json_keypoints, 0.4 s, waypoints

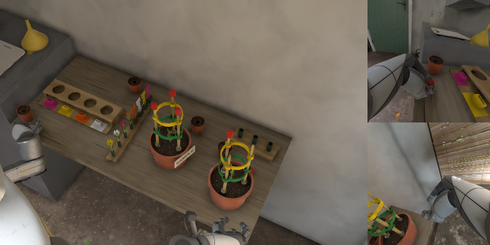R 508 -330 993, 72 33 -61, 39 -92 -3, 16, tips 15 28 134, 16 73 136, 7 47 80, -11 44 71. L 369 527 784, 63 33 -71, 46 -89 0, 5, tips 16 -34 134, 17 -62 135, 7 -48 71, -11 -44 62. Base. Camera 92 -529 2041, 44 41 -80, 69 -73 0
{"right": {"points": [421.0, -369.6, 1066.0, 500.8, -313.8, 993.7, 514.9, -346.5, 992.7], "thumb": [14.9, 28.5, 134.1], "index": [16.2, 73.4, 135.9], "middle": [7.0, 47.0, 80.3], "ring": [-10.8, 43.7, 71.1]}, "left": {"points": [293.2, 487.8, 869.0, 374.4, 515.8, 784.3, 363.1, 537.8, 784.4], "thumb": [15.8, -33.9, 133.8], "index": [17.1, -61.9, 135.2], "middle": [6.8, -47.9, 71.2], "ring": [-10.5, -44.3, 62.1]}, "base": [0.0, 0.0, 0.000]}

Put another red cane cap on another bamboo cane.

{"right": {"points": [420.9, -369.1, 1066.1, 500.9, -313.6, 993.8, 514.7, -345.7, 992.9], "thumb": [15.3, 28.5, 134.2], "index": [16.1, 73.0, 135.8], "middle": [6.9, 46.6, 80.1], "ring": [-10.8, 44.0, 70.7]}, "left": {"points": [298.3, 455.4, 906.3, 380.9, 478.0, 821.6, 373.4, 496.5, 821.6], "thumb": [17.7, -55.3, 126.1], "index": [20.6, -41.1, 126.5], "middle": [6.8, -48.9, 67.3], "ring": [-11.5, -47.0, 60.1]}, "base": [0.1, 0.2, 0.000]}
